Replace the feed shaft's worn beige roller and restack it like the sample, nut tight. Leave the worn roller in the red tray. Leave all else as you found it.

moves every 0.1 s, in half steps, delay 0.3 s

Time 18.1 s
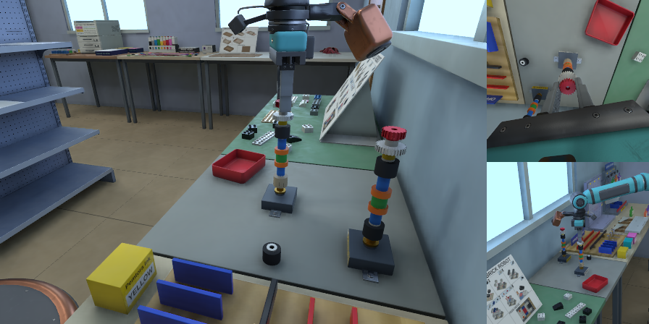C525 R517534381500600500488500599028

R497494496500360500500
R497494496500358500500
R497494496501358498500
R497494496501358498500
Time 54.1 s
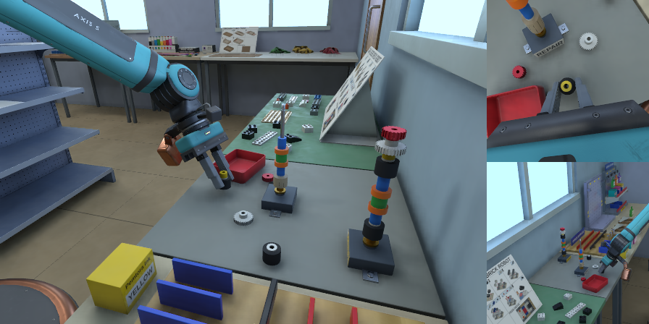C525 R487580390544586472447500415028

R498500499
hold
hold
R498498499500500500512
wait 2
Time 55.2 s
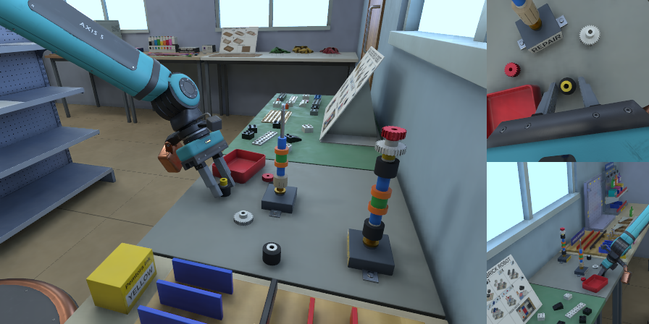C525 R487583390544586473447500415040

R533404493
R564408487
R591420483
R605430479
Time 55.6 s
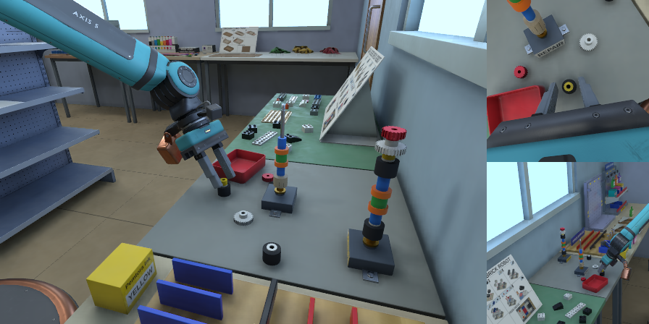C525 R487575390544586473447500415040

R600450475
R587476470
R571502466
R557514467
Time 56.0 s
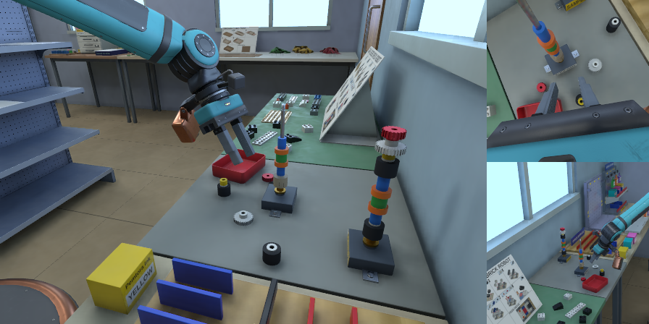C525 R501561388543586473447500415040

R538514475
R519508485
R506502494
hold
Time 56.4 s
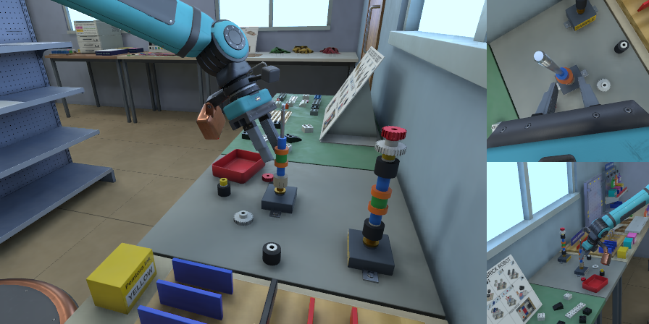C525 R514560382543586473447500415040

hold
R498498499500500500483
hold
hold
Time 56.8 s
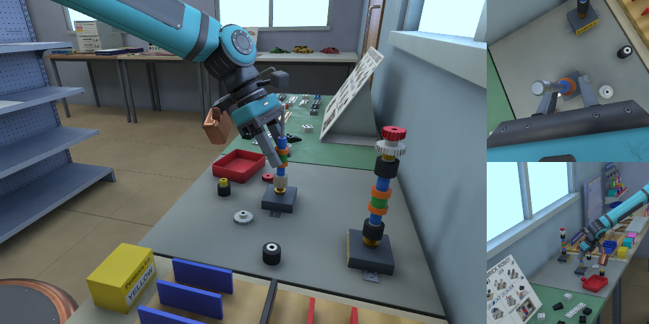C525 R517561381544586473447500415040

hold
R498494499500500500495
R498478499
R498456499
R496428498
R496410498
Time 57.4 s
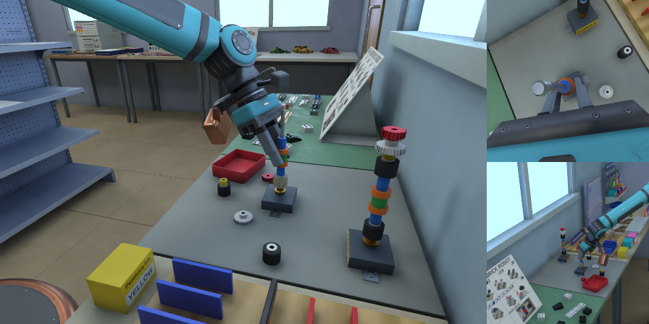C525 R517561381544586473447500415026

R496398498
R498392499
R498392499
R496394498
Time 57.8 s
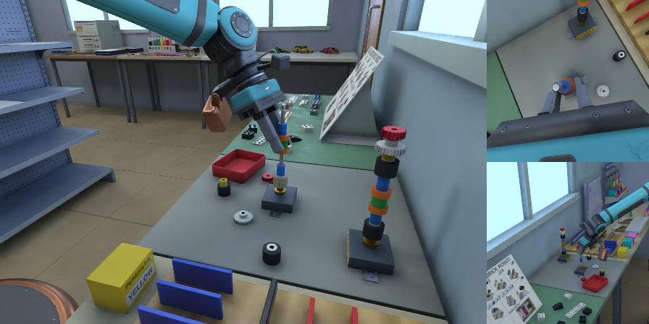C525 R517552381543586473447500415026

R494394499
R487400502
R462422511
R436454522
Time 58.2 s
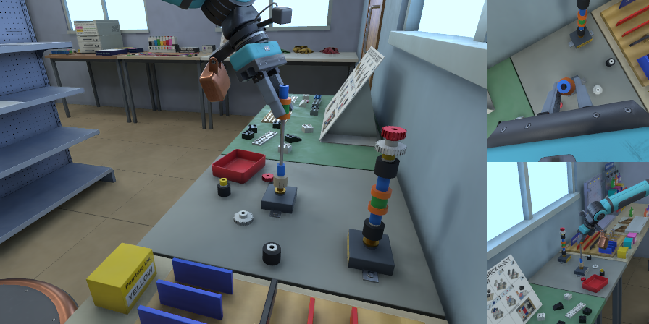C525 R517534381543586473447500415026

R427480526
R434492521
R459496512
hold
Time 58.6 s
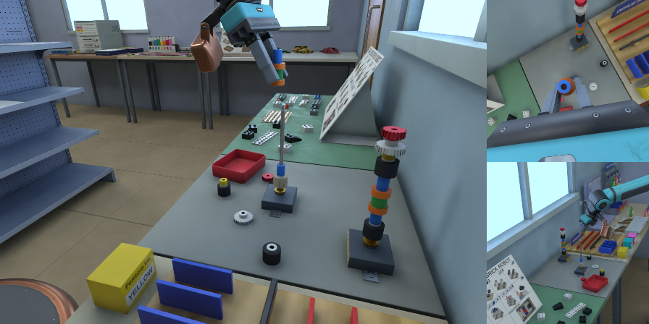C525 R512520382544586473447500415026

R493498501
hold
hold
R496514498
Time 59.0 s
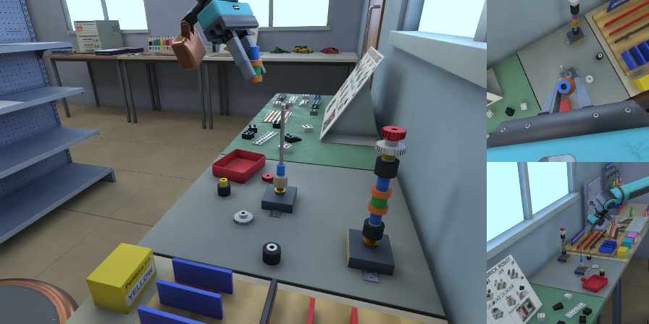C525 R504520385544586473447500415026

R495536497
R490570497
R487594495
R484612496
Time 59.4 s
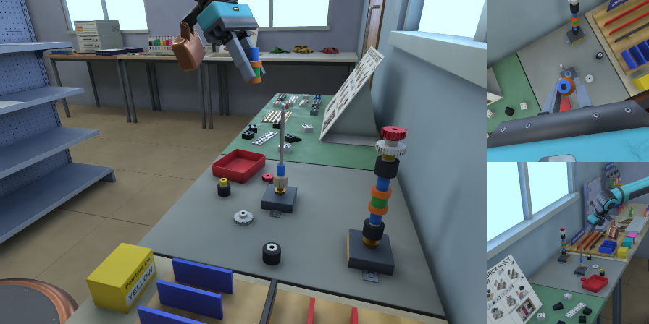C525 R504521385544586473447500415026

R484618496
R484620496
R485618494
R483618493
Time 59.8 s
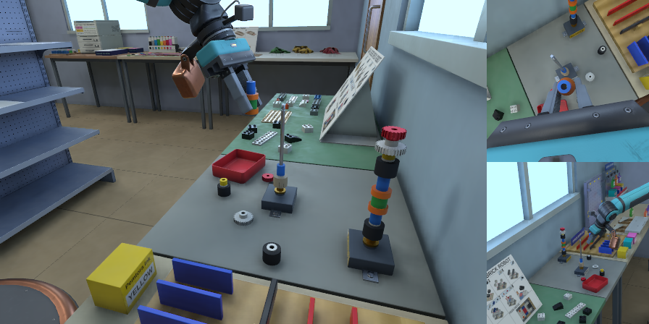C525 R502537385544586472447500415026

R485618494
R484618496
R487612495
R488596496
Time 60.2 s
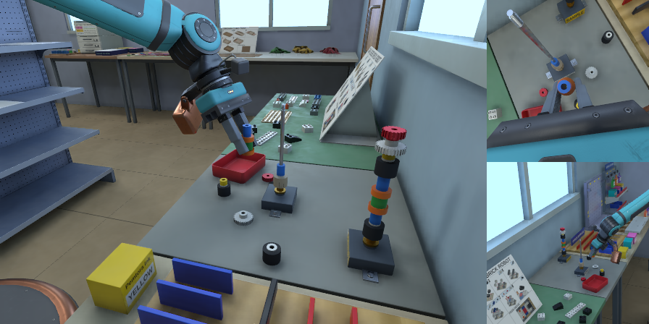C525 R500558384544586472447500415026

R493578496
R496554498
R498534499
R498516499
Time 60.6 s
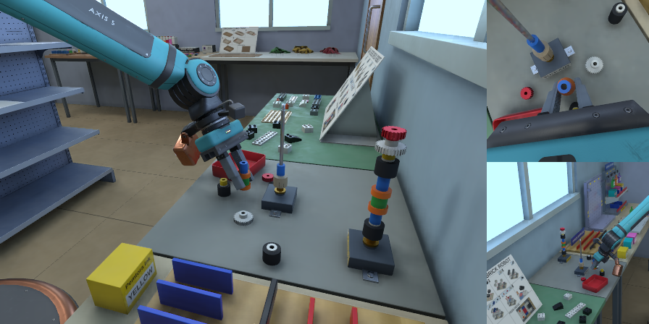C525 R498577384544586472447500415026

hold
hold
hold
R498498499500500500515
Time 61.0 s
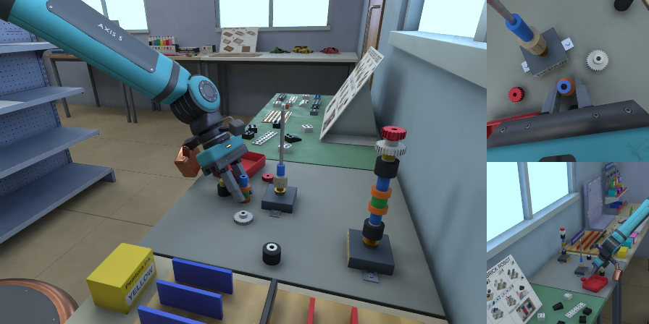C525 R498584383544586473447500415026

hold
hold
hold
R498484499
R498464499
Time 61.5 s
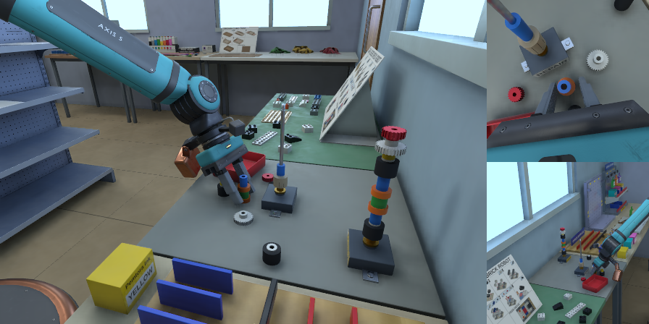C525 R498584383544586473447500415041

R498434499
R498408499
R517410502498500495500
R552432510495500488500
R578472508494502485500
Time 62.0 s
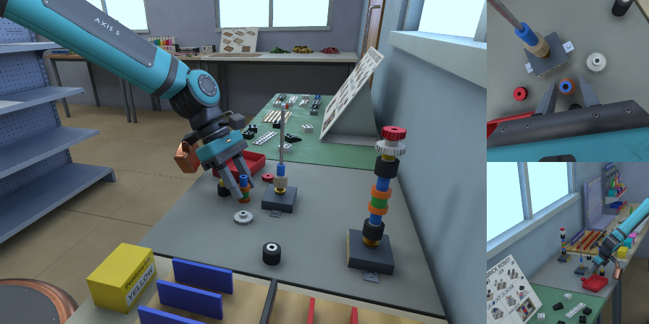C525 R498579384544586473447500415041

R586502497495502488500
R574518481496500491500
R558522472
R540518476
